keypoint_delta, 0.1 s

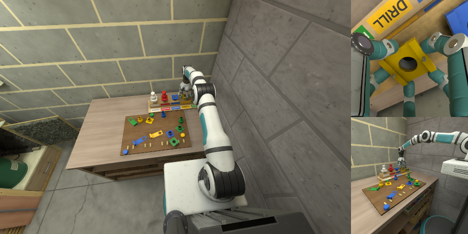R 91 764 794, 0 100 -1, -14 1 99, 56, tips 0 -36 147, 35 -12 146, 21 29 146, -21 29 146, -34 -12 146. Base. Head -7 54. Camera 876, 0 81 58, 100 0 0

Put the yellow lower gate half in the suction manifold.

R500502500498500516502500485t500523490i473506487m490478490r511480490l526506488 B500500500
